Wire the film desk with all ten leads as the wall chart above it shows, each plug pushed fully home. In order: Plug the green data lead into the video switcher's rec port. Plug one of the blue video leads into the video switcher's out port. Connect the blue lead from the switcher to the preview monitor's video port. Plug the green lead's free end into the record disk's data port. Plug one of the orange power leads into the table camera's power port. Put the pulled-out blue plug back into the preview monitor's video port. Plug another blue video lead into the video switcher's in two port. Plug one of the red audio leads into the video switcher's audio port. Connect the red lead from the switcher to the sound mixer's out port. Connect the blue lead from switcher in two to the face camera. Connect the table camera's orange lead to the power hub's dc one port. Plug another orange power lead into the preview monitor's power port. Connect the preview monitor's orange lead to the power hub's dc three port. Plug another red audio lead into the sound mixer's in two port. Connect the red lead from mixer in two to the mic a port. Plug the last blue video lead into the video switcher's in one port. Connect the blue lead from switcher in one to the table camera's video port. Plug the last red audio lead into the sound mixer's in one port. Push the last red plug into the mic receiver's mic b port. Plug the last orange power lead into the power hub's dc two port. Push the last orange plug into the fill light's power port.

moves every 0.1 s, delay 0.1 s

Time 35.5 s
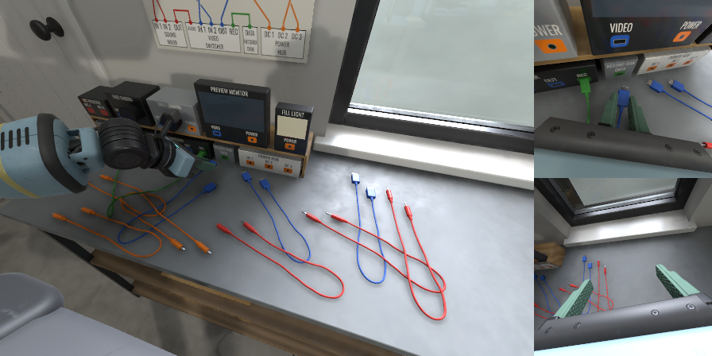C546 R610542290510571570599500485110e640535192 L459589357545570555577500436019e372547285 E517546

L457480503500480500500
L453499511500476500500
L456516518500477500500
L471526522500483501500
L487529523500490501500e509507512
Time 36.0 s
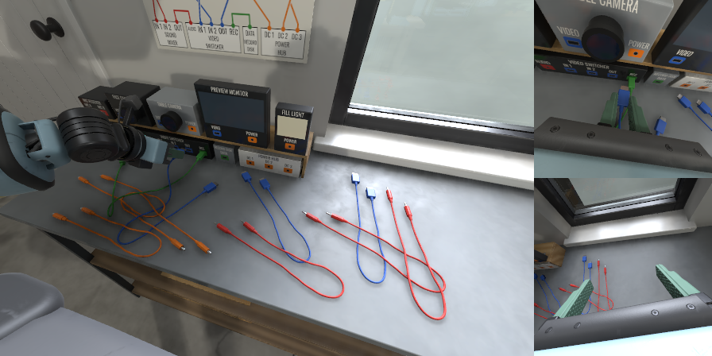C546 R610542290510571570599500485110e640535192 L439594365522571567595500468019e368546279 E517546

L499525520500496500500e511507514
L503518515e509506511
L502511508
L501504503
hold
